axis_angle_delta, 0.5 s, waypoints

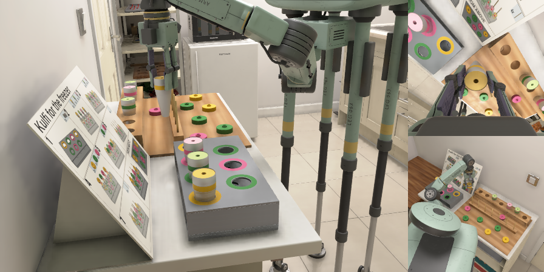R 727 -28 1067, 0 0 -100, 36 -93 0, 43. Base. Camera 1209 808 1296, -54 -75 -37, -80 60 -4

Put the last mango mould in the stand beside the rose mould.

position: 0.7 12.1 -2.3; rotation: -0.24 0.97 -0.05 0.1; gripper: 3.8
